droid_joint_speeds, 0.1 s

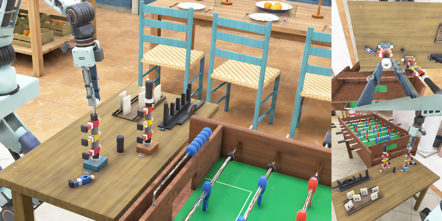R joints 12 20 -8 86 7 67 -32, 542 -150 271, 13 2 -99, -18 98 0, 32. Torso joints 255. Base. Camera 1251 -1414 931, -30 85 -44, 93 36 4

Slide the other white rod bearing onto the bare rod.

[0.01, 0.06, 0.01, 0.18, 0.02, -0.23, -0.03, 1.00, 0.000, 0.000, 0.000, 0.00]
